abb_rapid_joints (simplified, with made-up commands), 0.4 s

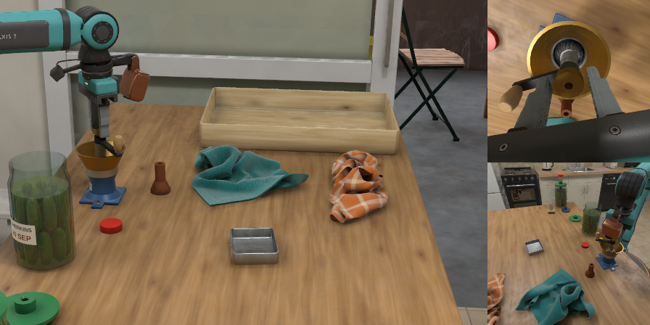R joints -47 -26 119 0 87 1, 290 242 165, 0 0 -100, -72 70 0, 41. Camera 1017 -1317 767, -23 90 -37, 97 25 1
MoveAbsJ [-46.7,-25.7,118.9,-0.2,86.8,0.9], v10, fine, tool0;
g_MoveTo 41.2;

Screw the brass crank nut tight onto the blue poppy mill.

MoveAbsJ [-46.8,-25.8,119.0,-0.3,86.7,-54.6], v10, fine, tool0;
